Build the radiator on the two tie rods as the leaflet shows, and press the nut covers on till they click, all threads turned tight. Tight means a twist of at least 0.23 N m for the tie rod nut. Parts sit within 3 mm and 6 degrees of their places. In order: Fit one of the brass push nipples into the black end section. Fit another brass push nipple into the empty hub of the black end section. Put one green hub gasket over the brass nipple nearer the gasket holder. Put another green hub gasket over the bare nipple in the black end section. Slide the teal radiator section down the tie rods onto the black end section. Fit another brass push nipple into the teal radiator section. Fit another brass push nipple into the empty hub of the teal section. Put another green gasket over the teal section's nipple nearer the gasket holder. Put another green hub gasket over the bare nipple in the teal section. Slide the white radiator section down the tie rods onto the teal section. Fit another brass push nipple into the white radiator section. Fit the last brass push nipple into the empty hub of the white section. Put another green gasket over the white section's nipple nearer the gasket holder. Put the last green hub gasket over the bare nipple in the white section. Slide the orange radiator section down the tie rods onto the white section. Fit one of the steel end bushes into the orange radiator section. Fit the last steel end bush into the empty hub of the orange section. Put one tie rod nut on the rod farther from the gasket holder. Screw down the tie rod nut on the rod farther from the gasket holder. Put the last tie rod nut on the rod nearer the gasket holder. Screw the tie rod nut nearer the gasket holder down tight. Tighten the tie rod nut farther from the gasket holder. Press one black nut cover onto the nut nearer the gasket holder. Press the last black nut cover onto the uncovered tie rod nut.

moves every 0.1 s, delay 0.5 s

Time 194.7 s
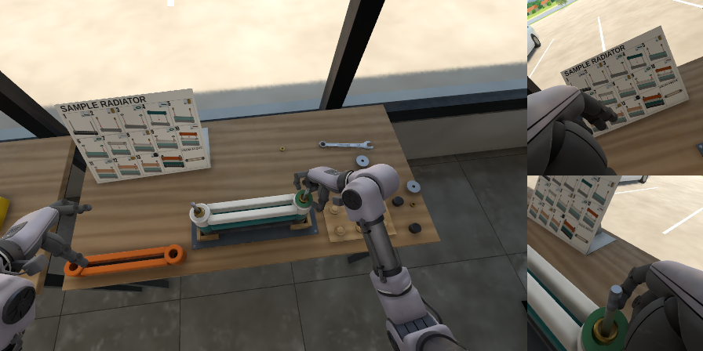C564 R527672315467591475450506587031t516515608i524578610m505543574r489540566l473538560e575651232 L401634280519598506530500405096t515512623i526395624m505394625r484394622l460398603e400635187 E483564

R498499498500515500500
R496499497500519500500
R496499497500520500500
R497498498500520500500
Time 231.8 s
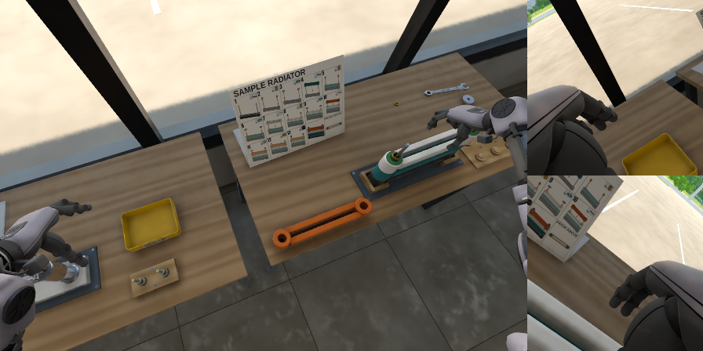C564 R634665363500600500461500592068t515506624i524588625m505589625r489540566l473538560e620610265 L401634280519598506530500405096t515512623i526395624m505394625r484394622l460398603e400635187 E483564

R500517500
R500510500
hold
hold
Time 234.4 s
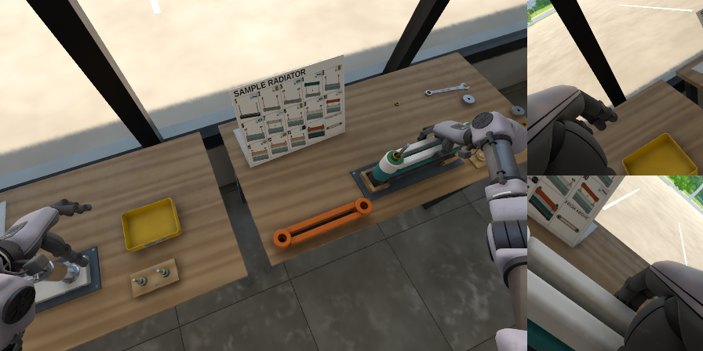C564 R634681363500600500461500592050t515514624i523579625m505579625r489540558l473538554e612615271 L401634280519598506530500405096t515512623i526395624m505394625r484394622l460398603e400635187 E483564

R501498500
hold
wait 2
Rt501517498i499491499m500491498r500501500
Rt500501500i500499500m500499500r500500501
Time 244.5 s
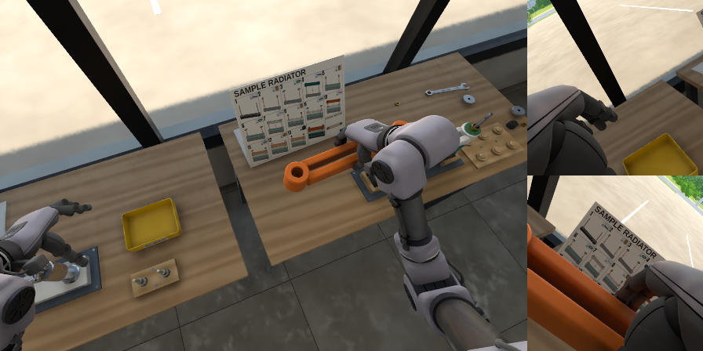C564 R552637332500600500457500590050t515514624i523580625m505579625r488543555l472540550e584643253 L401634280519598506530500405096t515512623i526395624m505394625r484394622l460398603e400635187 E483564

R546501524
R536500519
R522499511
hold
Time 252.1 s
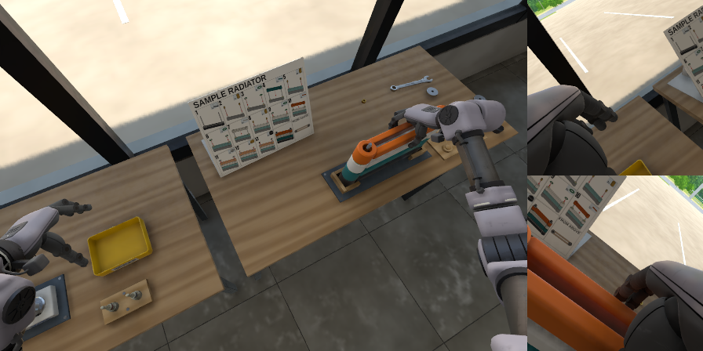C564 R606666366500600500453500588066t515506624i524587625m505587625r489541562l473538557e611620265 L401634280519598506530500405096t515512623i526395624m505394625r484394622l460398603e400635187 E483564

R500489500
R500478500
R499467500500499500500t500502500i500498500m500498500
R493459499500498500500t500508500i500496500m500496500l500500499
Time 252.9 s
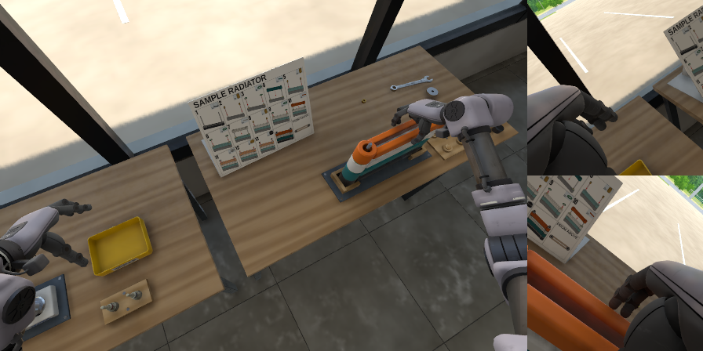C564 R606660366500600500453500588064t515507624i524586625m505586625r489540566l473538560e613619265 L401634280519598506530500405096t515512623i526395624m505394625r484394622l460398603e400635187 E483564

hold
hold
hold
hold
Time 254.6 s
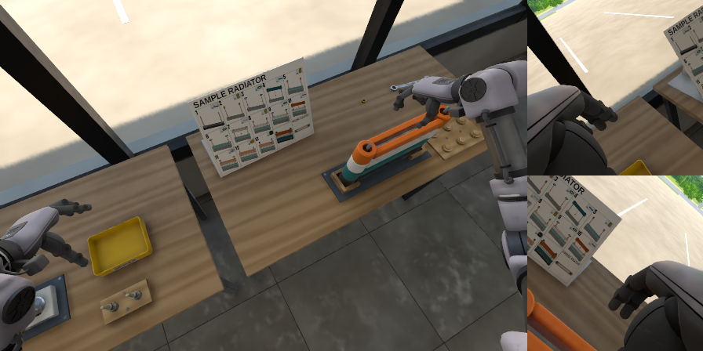C564 R597640365500600500447500585060t515509624i524584625m505584625r489540566l473537560e616613267 L401634280519598506530500405096t515512623i526395624m505394625r484394622l460398603e400635187 E483564

B502457506
B503451507
B503445508
B503441508
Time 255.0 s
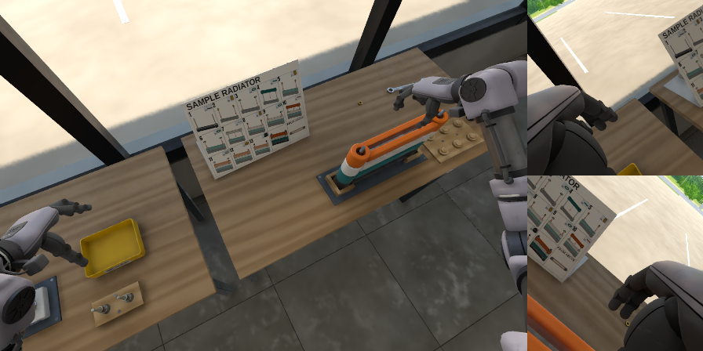C564 R597640364500600500447500585060t515509624i524584625m505584625r489540566l473537560e617613267 L401634280519598506530500405096t515512623i526395624m505394625r484394622l460398603e400635187 E483564

B503438509
B504434509
B504431510
B504428510
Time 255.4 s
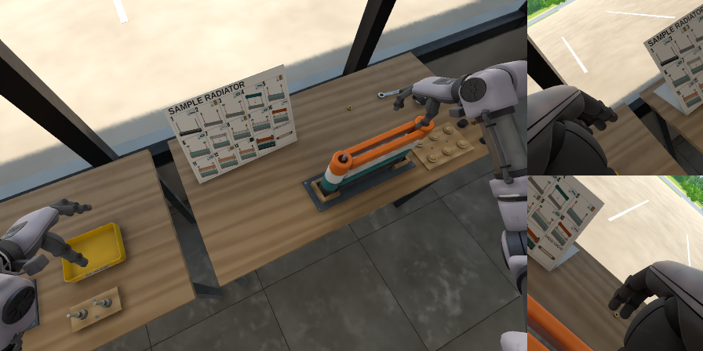C564 R598640364500600500447500585060t515509624i524584625m505584625r489540566l473537560e614613266 L401634280519598506530500405096t515512623i526395624m505394625r484394622l460398603e397635187 E483564

B504425511
B504424510
B504423510
B504422511
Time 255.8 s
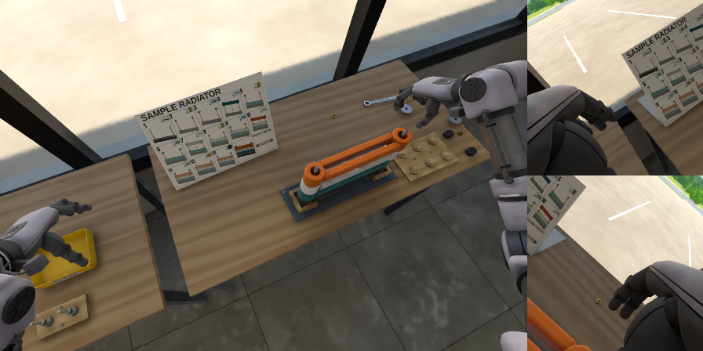C564 R598640365500600500447500585060t515509624i524584625m505584625r489540566l473537560e613613265 L401634280519598506530500405096t515512623i526395624m505394625r484394622l460398603e397635186 E483564

B504422511
B504424511
B504426510
B504427510
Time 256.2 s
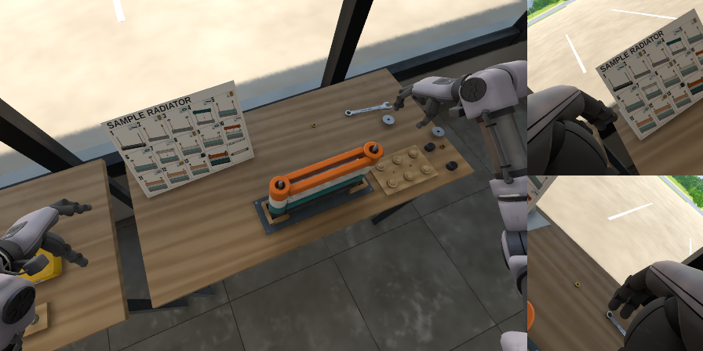C564 R598640365500600500447500585060t515509624i524584625m505584625r489540566l473537560e616613267 L401634280519598506530500405096t515512623i526395624m505394625r484394622l460398603e400635187 E483564

B504429510
B504432510
B503437509
B503442508
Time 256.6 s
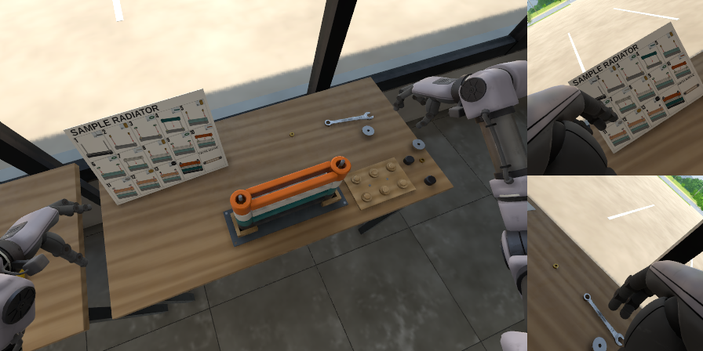C564 R598640365500600500447500585060t515509624i524584625m505584625r489540566l473537560e613613265 L401634280519598506530500405096t515512623i526395624m505394625r484394622l460398603e396635186 E483564

B503446507
B503450507
B502455506
B502461505
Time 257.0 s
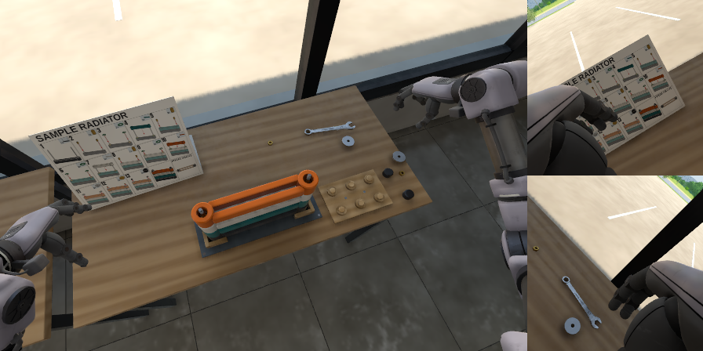C564 R598640365500600500447500585060t515509624i524584625m505584625r489540566l473537560e613613265 L401634280519598506530500405096t515512623i526395624m505394625r484394622l460398603e397635186 E483564

B501467505
B501473504
B501480503
B501487502
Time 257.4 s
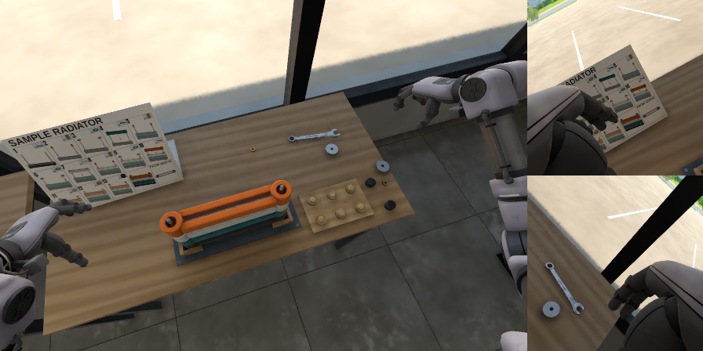C564 R598640365500600500447500585060t515509624i524584625m505584625r489540566l473537560e614613266 L401634280519598506530500405096t515512623i526395624m505394625r484394622l460398603e398635187 E483564

B501493501
hold
hold
hold
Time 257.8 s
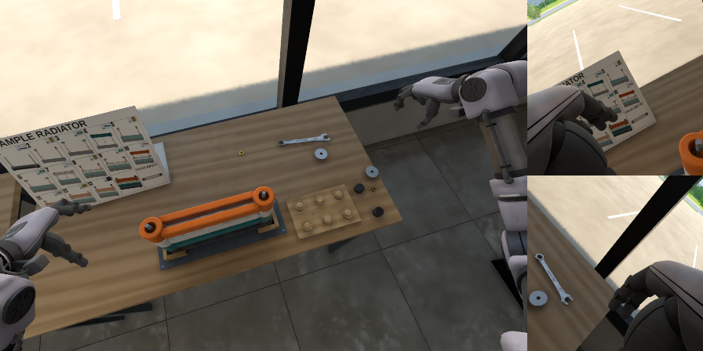C564 R598640365500600500447500585060t515509624i524584625m505584625r489540566l473537560e615613267 L401634280519598506530500405096t515512623i526395624m505394625r484394622l460398603e399635187 E483564

hold
hold
R499515496
R498532491
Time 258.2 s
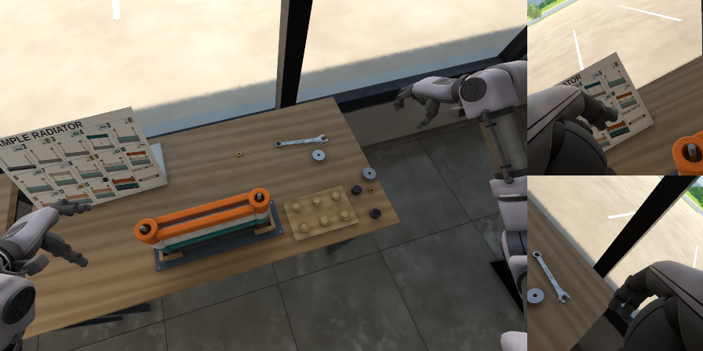C564 R598640365500600500447500585060t515509624i524584625m505584625r489540566l473537560e616613267 L401634280519598506530500405096t515512623i526395624m505394625r484394622l460398603e400635187 E483564

R498546486
R498551484
R498553484
R497554484
R497554485
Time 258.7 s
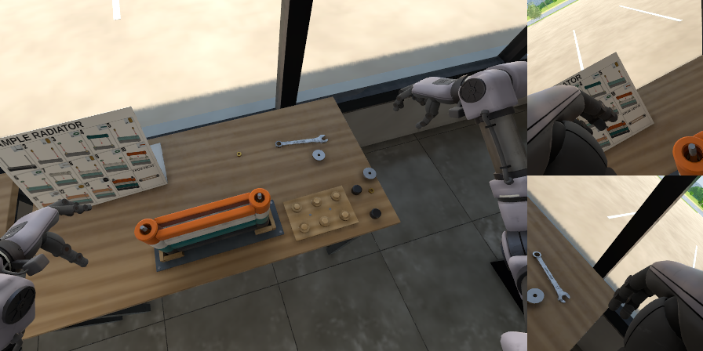C564 R598642364500600500447500585060t515509624i524584625m505584625r489540566l473537560e617614266 L401634280519598506530500405096t515512623i526395624m505394625r484394622l460398603e400635187 E483564

R497555484
R497553484
R498553484
R498545487500501500500
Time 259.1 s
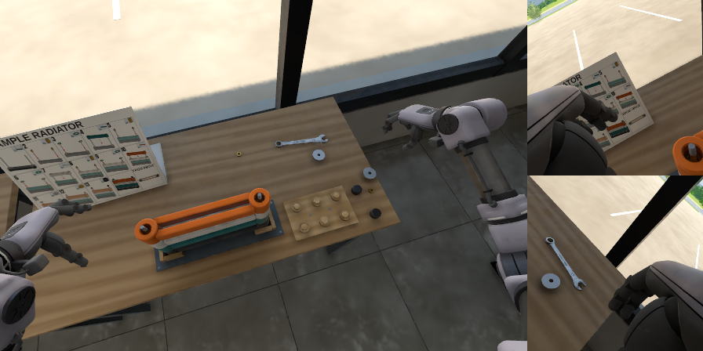C564 R597662358500600500447500585060t515509624i524584625m505584625r489540566l473537560e617620258 L401634280519598506530500405096t515512623i526395624m505394625r484394622l460398603e400635187 E483564

R498535490
R499521494
R500507498
hold
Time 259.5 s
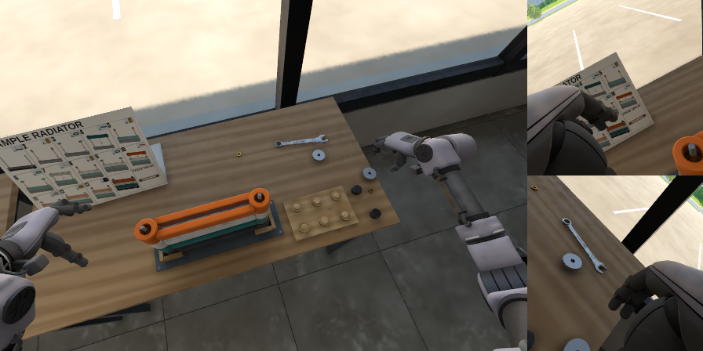C564 R595685351500600500447500585060t515509624i524584625m505584625r489540566l473537560e611629251 L401634280519598506530500405096t515512623i526395624m505394625r484394622l460398603e400635187 E483564

hold
R501506509
R502514518
R501519523
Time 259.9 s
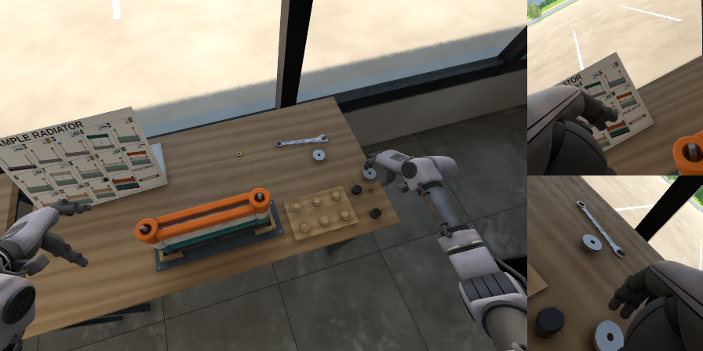C564 R595700347500600500448500585060t515509624i524584625m505584625r489540566l473537560e606634249 L401634280519598506530500405096t515512623i526395624m505394625r484394622l460398603e400635187 E483564

R501520519
R501520511
R500518504
R500511501
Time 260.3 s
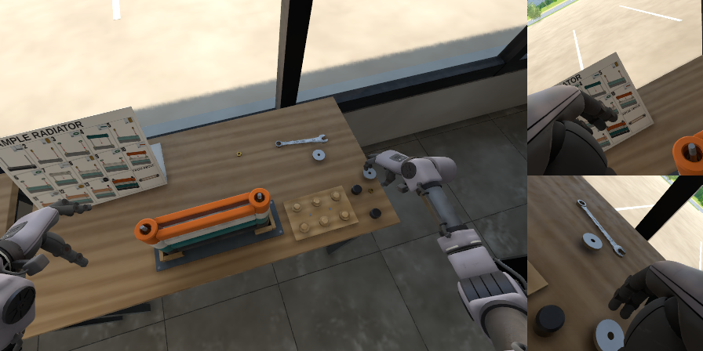C564 R595701348500600500448500585060t515509624i524584625m505584625r489540566l473537560e605634250 L401634280519598506530500405096t515512623i526395624m505394625r484394622l460398603e400635187 E483564

hold
hold
R500500500t500502500i500498500m500498500
Rt500506500i500495500m500495500
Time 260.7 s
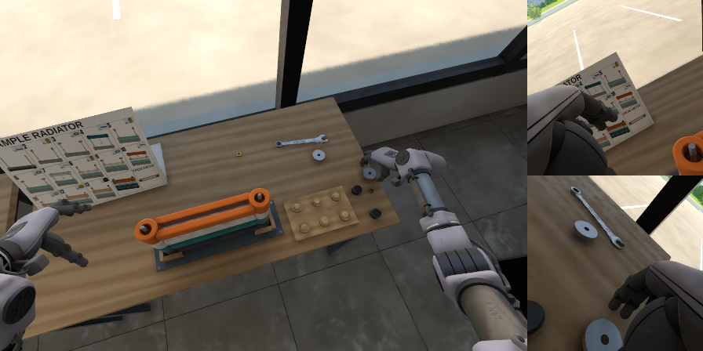C564 R595709356500600500448500585060t515509624i524584625m505584625r489540566l473537560e595634262 L401634280519598506530500405096t515512623i526395624m505394625r484394622l460398603e400635187 E483564

Rm500495500
Rt500505500i500495500m500495500
Rt500504500i500495500m500495500
Rt500499500i500495500m500495500
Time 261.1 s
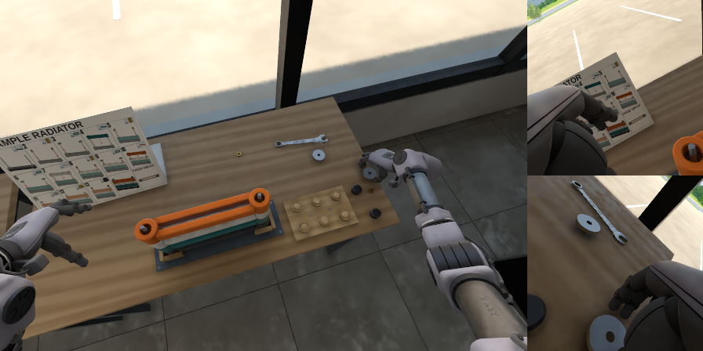C564 R595712356500600500448500585060t515509624i524584625m505584625r489540566l473537560e594634263 L401634280519598506530500405096t515512623i526395624m505394625r484394622l460398603e400635187 E483564

Ri500495500m500495500
Ri500495500m500495500
Ri500495500m500495500
Ri500495500m500495500
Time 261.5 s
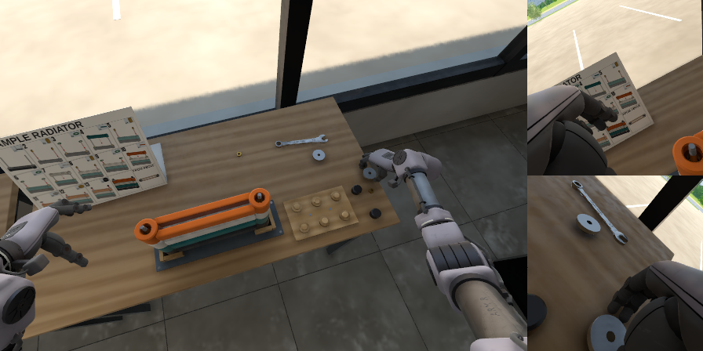C564 R595712356500600500448500585047t515516624i523578625m505577625r489540566l473537560e594634263 L401634280519598506530500405096t515512623i526395624m505394625r484394622l460398603e400635187 E483564

Ri500498500m500499500
Rt500508499m500498499l500501499
Rt501514499i500497499m500496498r500500497l500500498
Rt501517498i500494498m500494498l500500497
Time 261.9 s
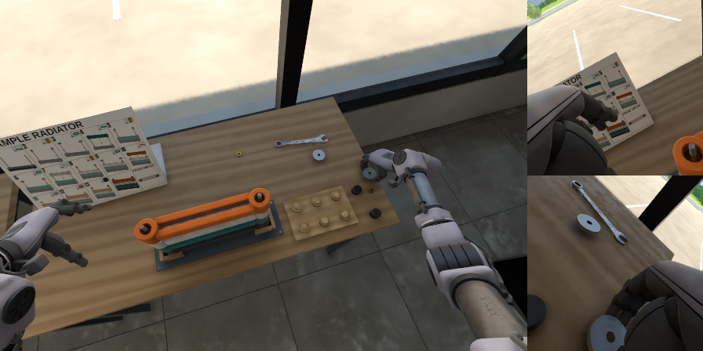C564 R595712356500600500448500585044t515514624i523572625m505572625r489540566l473537560e594634263 L401634280519598506530500405096t515512623i526395624m505394625r484394622l460398603e400635187 E483564

R500499500i499493498r500500497
R500492500t501515498i499491498m500492498r500500497l500500497
R500483501
R497471501500499500500r500500497l500500498
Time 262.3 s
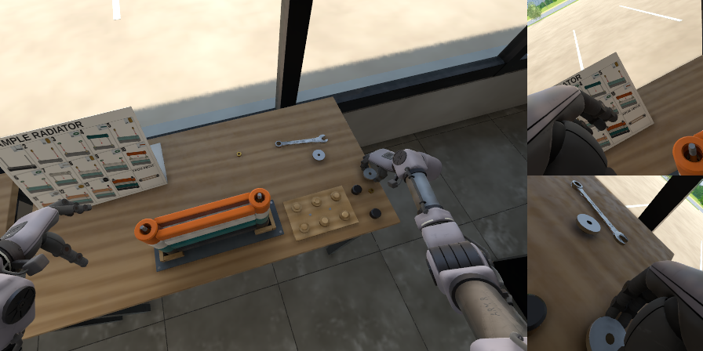C564 R595712356500600500448500585041t515514624i523571626m505570625r489540566l473538559e594634263 L401634280519598506530500405096t515512623i526395624m505394625r484394622l460398603e400635187 E483564

R492461500500498500500r500501497l500501498
R481457500500496500500
R470457501500494500500
R463459501500492501500r500501498l500501498
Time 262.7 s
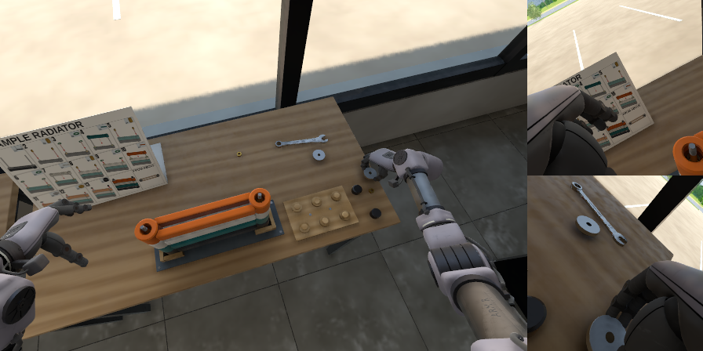C564 R595710356500600500448500585039t515516624i523570625m505570625r489540561l473537556e594634263 L401634280519598506530500405096t515512623i526395624m505394625r484394622l460398603e400635187 E483564

R461459501500491501500
R461460501500492500500
R461461502500492500500
R460461501499492501500r500501499l500501499
